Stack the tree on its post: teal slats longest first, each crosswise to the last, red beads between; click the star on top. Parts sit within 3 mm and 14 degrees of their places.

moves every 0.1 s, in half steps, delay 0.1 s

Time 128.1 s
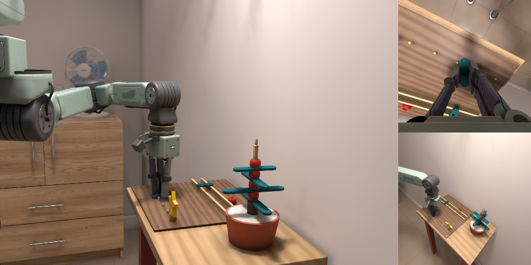C510 R478581495500600500432500573018e417528560

R528450467500480500500
R542444449500474500500
R550438440500470500500
R554434435500468500500
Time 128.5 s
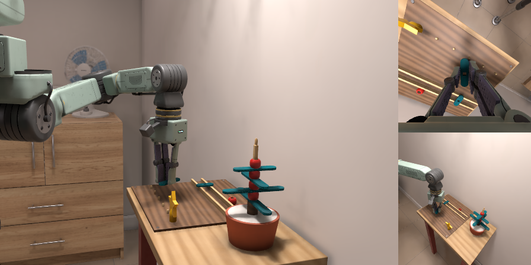C510 R484570488500600500422500563018e426520557

R554434435499466498500
R552434436499466498500
R553436438499468498500
R555436437499468498500
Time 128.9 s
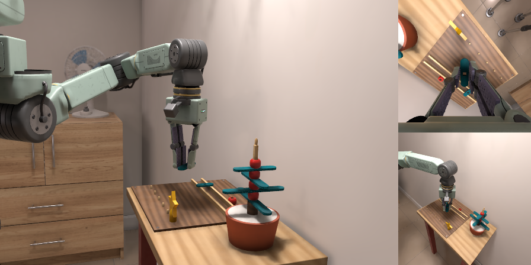C510 R497554473499600500408499539018e446504544

R554434435499466498500
R552436436500466500500
R554434435500466500500e555466429
R557438435499468498500e559484429
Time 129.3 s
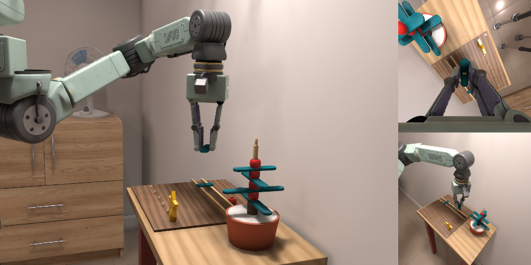C510 R507542461499600500402499518018e455496533

R559444431500468497500e554480422
R559456429502468499500
R561468427500468497500
R555486437500472497500
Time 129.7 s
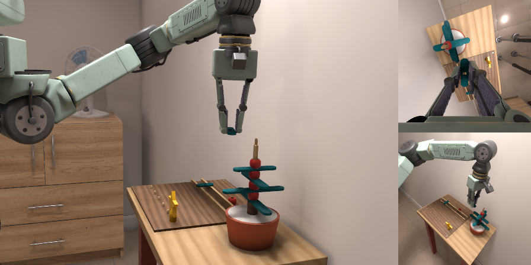C510 R519530446499600500400499493018e467491516

R546500448499478498500
R531510465499486498500
R520514480499490498500
R508510494
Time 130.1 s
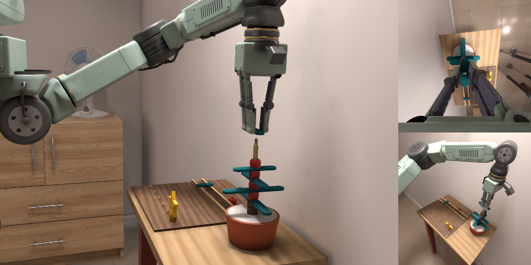C510 R529528435499600500403499477018e474490502

R502504499
hold
R500500500
hold
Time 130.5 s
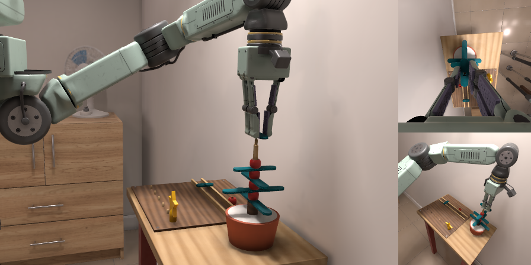C510 R530529434500600500403500474018e475490502

R499506506
R496510508502500499500
R498514507
R500514503
R500516500
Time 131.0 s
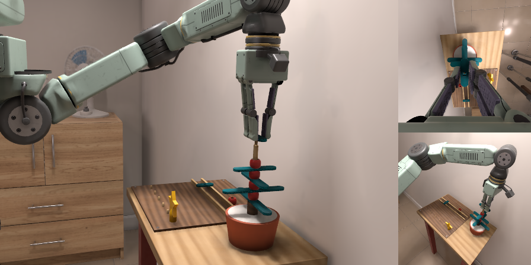C510 R530531435501600500403501474018e474491503

R500514500
R500514500
R500516500
R500522500
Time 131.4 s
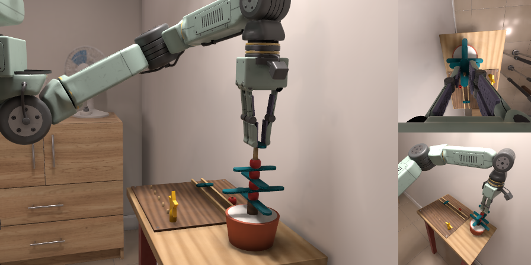C510 R530534435501600500403501475018e474492504

R500526500
R500526500
R500522500500500500516
R500514500
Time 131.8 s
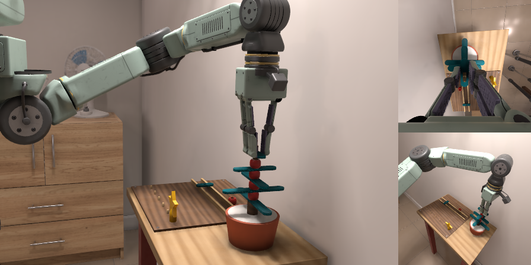C510 R530540435501600500403501474018e475494505

hold
hold
hold
hold
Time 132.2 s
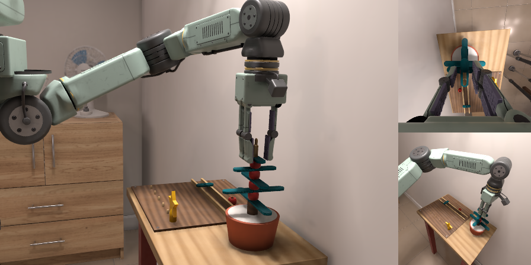C510 R530541435501600500403501474034e475495505

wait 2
R500482500500502500500
R500466500500504500500
R500466503500510500500
R500480510501514502500
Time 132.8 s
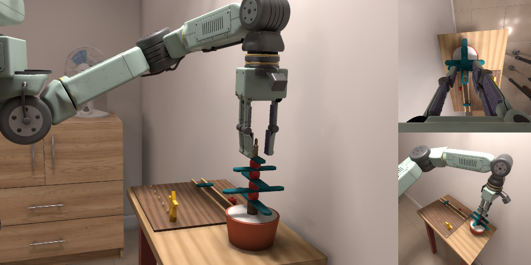C510 R530538435501600500403501476034e475493505

R498488521500520500500
R495494531500526500500
R495500541500532500500
R496506545500534500500
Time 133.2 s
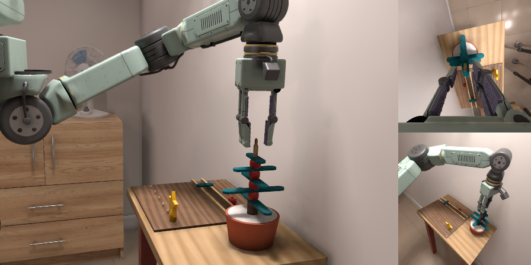C510 R529535439500600500400500490034e474493507

R493512545500536500500
R492520543501536502500
R494524542501538502500
R497526540500538500500
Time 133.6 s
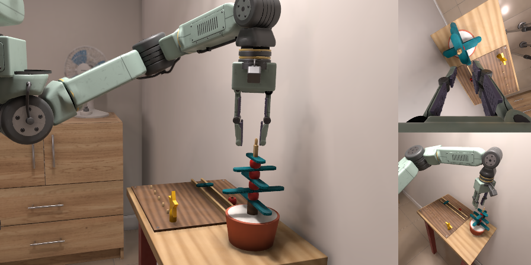C510 R528537448500600500401500517034e471497515

R497530540500538500500
R495530536500536500495
R495530534501536502500
R496532535501536502500
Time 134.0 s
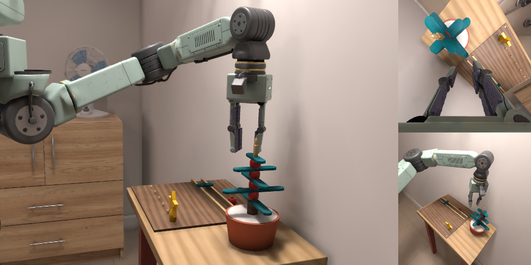C510 R527543457501600500410500544033e469502523

R496534535500536500500
R496532538500536500500
R495532536500538500500
R496532535500538500500
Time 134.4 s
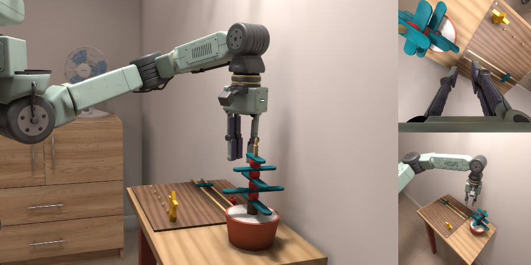C510 R526550465500600500425500566029e466508529

R496532535500536500500
R496532535501536502500e480506523
R495532536501536502500e476492521
R495532536500538500500e477500522
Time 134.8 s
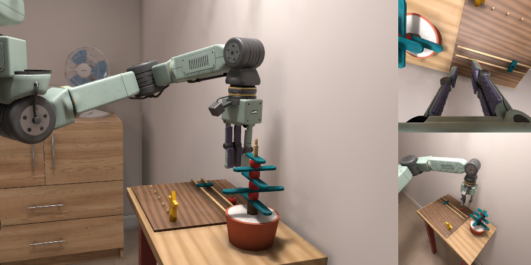C510 R525557472500600500446500584029e462513535

R496534535500538500500
R496534535500536500500
R497530532500534500500
R496526528500530500500
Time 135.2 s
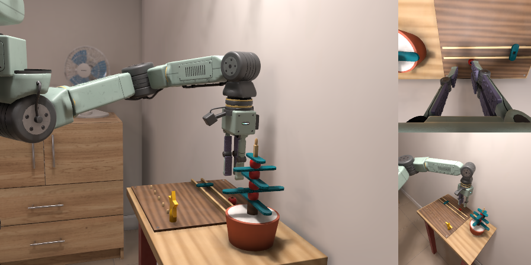C510 R524565480500600500472500596029e458515540

R497524520500526500500
R500524513500520500500
R499524506500512500500
R498522501
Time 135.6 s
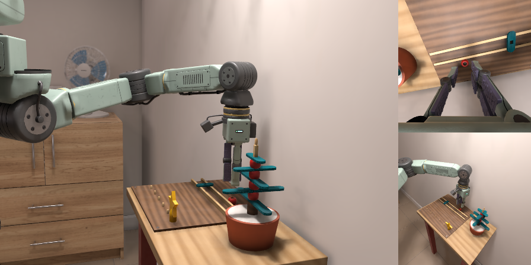C510 R524570484500600500491500600029e455520543

R500514500
hold
hold
hold
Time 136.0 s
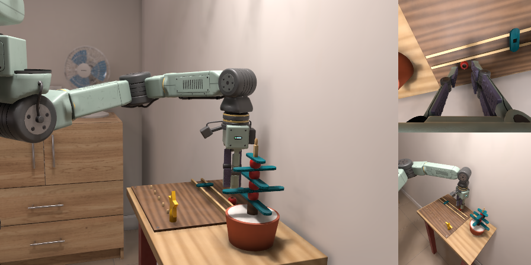C510 R524573485500600500493500600029e455521543

R500514500
R500528500
R500532500
R500526500
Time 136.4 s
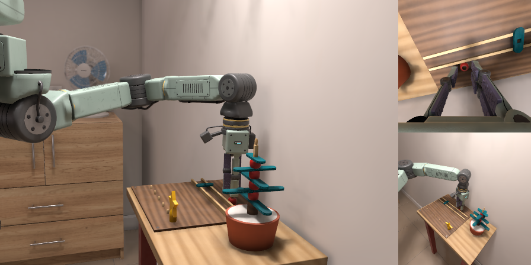C510 R524577485500600500493500600029e455523543

R499514508
R498504517
R498500527
R498500531
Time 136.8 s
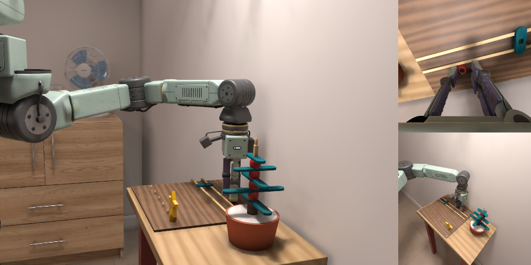C510 R523579487500600500493500600029e454524544

R499500533
R498500531
R498500524
R498500517
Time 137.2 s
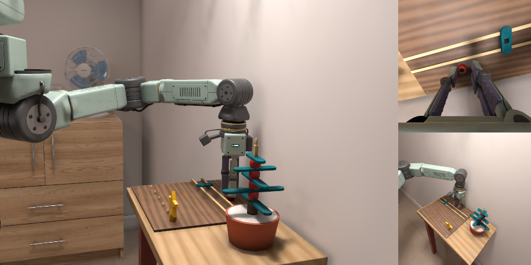C510 R523579494500600500493500600029e450525547

R500500510
hold
hold
hold
R500502497500504500500
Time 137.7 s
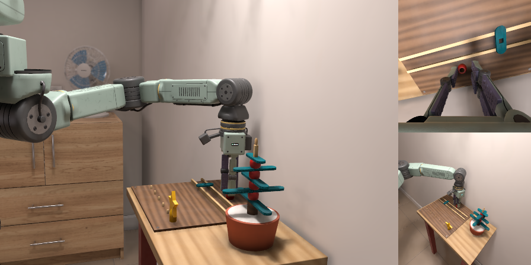C510 R523579495500600500493500600029e449525547

R500504493500508500500
R500506493500510500500
R499506496500510500500
R499508498
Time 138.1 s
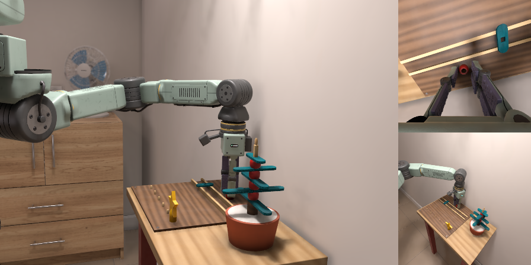C510 R523580494500600500498500600029e450525547

R500510500500502500500
R500508500
hold
hold
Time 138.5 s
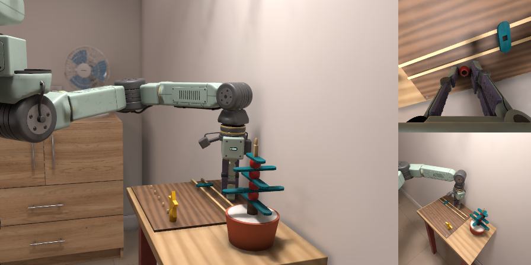C510 R523582494500600500501500600029e450526547

R500500500500500500486
hold
hold
hold
hold
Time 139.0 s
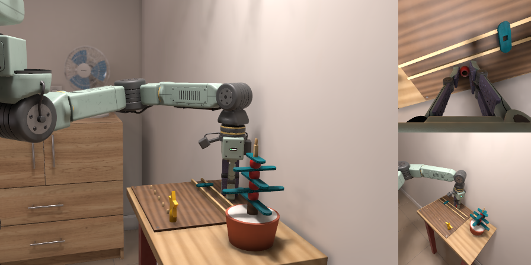C510 R523582494500600500501500600021e450526547

hold
R500500500500500500491
hold
hold
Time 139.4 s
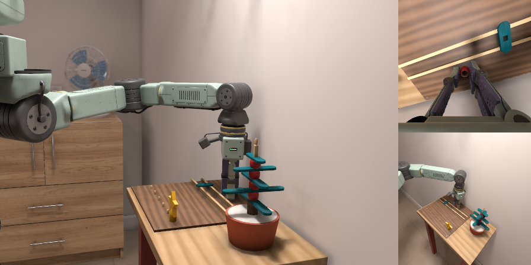C510 R523582494500600500501500600020e450526547

hold
hold
R500480500
R502460499
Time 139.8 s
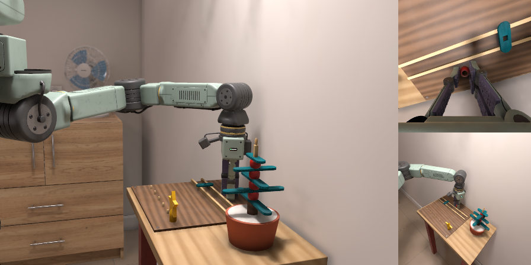C510 R523582494500600500501500600020e450526547

R502446486
R504444472500498500500
R508434454500496500500
R509426441500496500500
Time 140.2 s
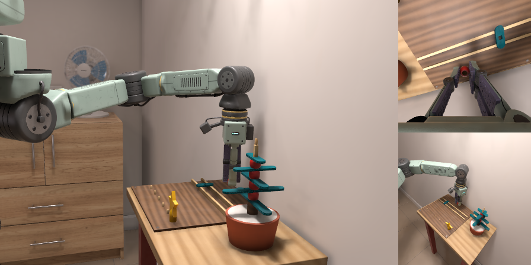C510 R524568489500600500499500600020e453519544

R508422434501496502500
R509424436500494500500
R511422434500494500500
R509422436500496500500
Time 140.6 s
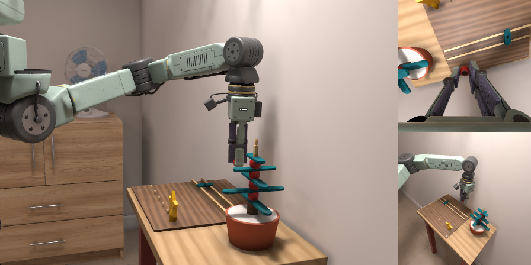C510 R526553476500600500496500600020e459511537

R509424436500496500500
R509424436500496500500
R510428433500496500500
R512434426500496500500
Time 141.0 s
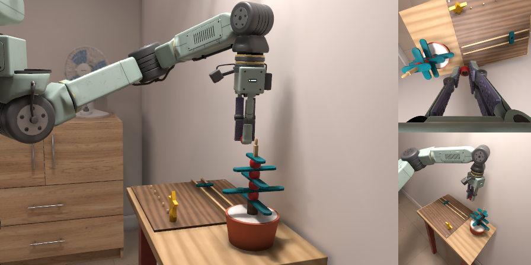C510 R528537462500600500493499600019e466502526

R513452420499496498500
R514466418499496498500
R511486424500496500500
R509500436500496500500
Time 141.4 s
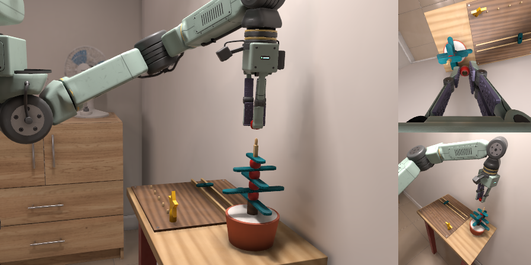C510 R530527445500600500490500599019e473495511

R506510458
R503512478
R502508489
hold
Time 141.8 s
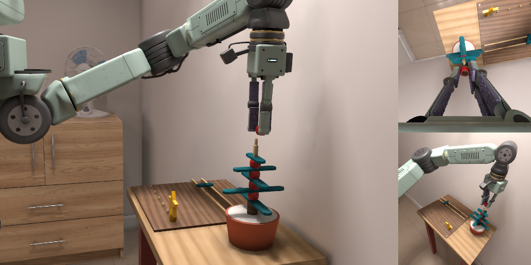C510 R532529437500600500488500599019e477495503

hold
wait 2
R491502502
R483506500
R487510500
